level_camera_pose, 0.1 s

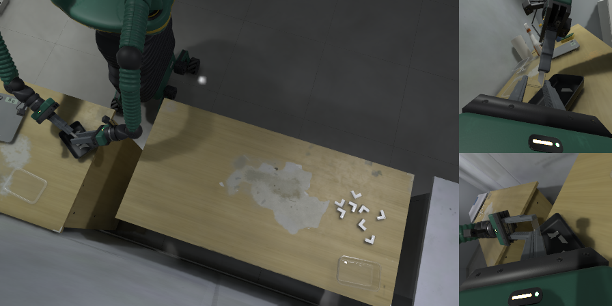R -683 1317 449, 64 55 -54, -77 50 -41, 0. L -651 1331 416, -98 16 -9, 4 68 73, 37. Base. Camera 2178, 1 97 26, 100 -1 0
R329829362564555446423550459000 L337833354402516491504568573037 B500500500

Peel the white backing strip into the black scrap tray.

R329830362564555446423550459000 L337833354402516491504568573027
